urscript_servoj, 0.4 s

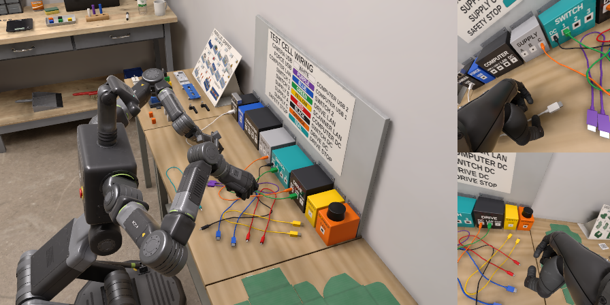R joints 152 77 -106 127 -94 91 -98, 418 -318 241, 13 22 -97, 87 -50 0, 8, tips 18 30 107, 18 64 108, 7 43 74, -10 41 66, -22 39 60. L joints 112 43 -105 129 57 -81 105, 460 126 47, 2 -10 -99, -98 -21 0, 13, tips 17 -27 106, 17 -67 107, 6 -43 74, -10 -40 66, -21 -39 60. Torso joints 187. Base. Camera 17 -1301 1183, 28 76 -59, 94 -34 0
servoj([2.6501, 1.3352, -1.8548, 2.2090, -1.6377, 1.5918, -1.7087]) # right
rq_move(233) # right
set_thumb([0.018, 0.030, 0.107]) # right
set_index([0.018, 0.064, 0.108]) # right
set_middle([0.007, 0.043, 0.074]) # right
set_ring([-0.010, 0.041, 0.066]) # right
set_little([-0.022, 0.039, 0.060]) # right
servoj([1.9624, 0.7541, -1.8243, 2.2543, 0.9868, -1.4156, 1.8290]) # left
rq_move(220) # left
set_thumb([0.017, -0.027, 0.106]) # left
set_index([0.017, -0.067, 0.107]) # left
set_middle([0.006, -0.043, 0.074]) # left
set_ring([-0.010, -0.040, 0.066]) # left
set_little([-0.021, -0.039, 0.060]) # left
set_torso([0.187])
set_base([0.000, 0.000, 0.0000])

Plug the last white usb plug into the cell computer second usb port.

set_middle([0.007, 0.043, 0.075]) # right
set_ring([-0.010, 0.040, 0.065]) # right
set_little([-0.021, 0.039, 0.059]) # right
servoj([1.8853, 0.6957, -1.8796, 2.2112, 0.8662, -1.3488, 1.8455]) # left
rq_move(221) # left
set_middle([0.007, -0.043, 0.074]) # left
set_ring([-0.010, -0.040, 0.065]) # left
set_base([0.000, 0.000, -0.0001])
